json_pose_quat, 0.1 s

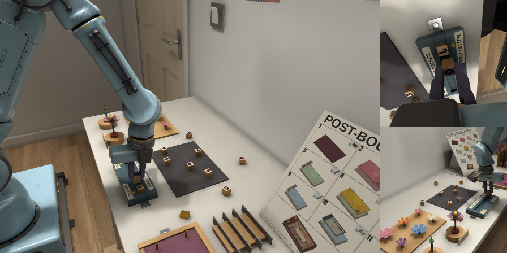R 404 -43 64, -14 0 -99, -99 2 14, 17. Camera 269 -642 549, 37 78 -49, 90 -43 -1
{"arm": {"position": [0.404, -0.043, 0.064], "rotation": [0.048, 0.700, -0.711, -0.048], "gripper": 0.017}}

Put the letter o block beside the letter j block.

{"arm": {"position": [0.404, -0.043, 0.063], "rotation": [0.048, 0.701, -0.710, -0.047], "gripper": 0.011}}
